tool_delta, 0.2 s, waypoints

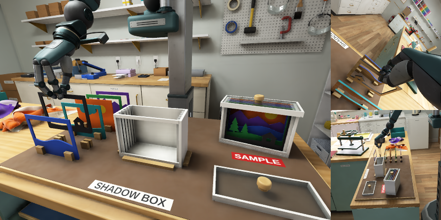R -278 92 403, -5 100 -6, -31 -7 -95, 0, tips 15 38 124, 21 50 126, 4 53 125. Base. Camera 263, -1 34 94, 100 3 0

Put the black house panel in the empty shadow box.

R500504452500500499500t501510497i499493498m500498499 B500500500
